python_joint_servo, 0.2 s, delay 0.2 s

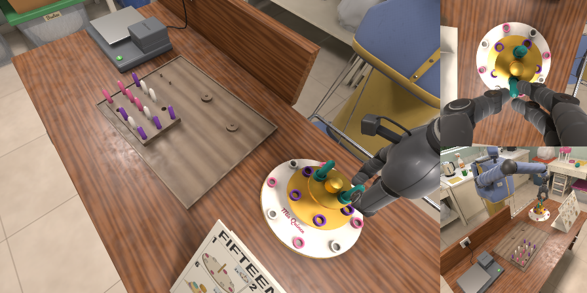R joints 120 1 -107 104 -68 27 0, 607 202 209, -3 -2 -100, -97 -24 3, 4, tips 0 -16 177, 15 14 179, -15 7 176. Torso joints 575. Camera 898 178 594, -26 -43 -86, -85 52 0
arm.servo_j([2.098, 0.013, -1.861, 1.814, -1.181, 0.474, -0.006])
arm.gripper.move(0.004)
arm.move_thumb(0.000, -0.016, 0.177)
arm.move_index(0.015, 0.014, 0.179)
arm.move_middle(-0.015, 0.007, 0.176)
torso.move(0.575)

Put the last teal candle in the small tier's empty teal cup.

arm.gripper.move(0.014)
arm.move_thumb(0.000, -0.021, 0.176)
arm.move_index(0.015, 0.019, 0.178)
arm.move_middle(-0.015, 0.013, 0.176)
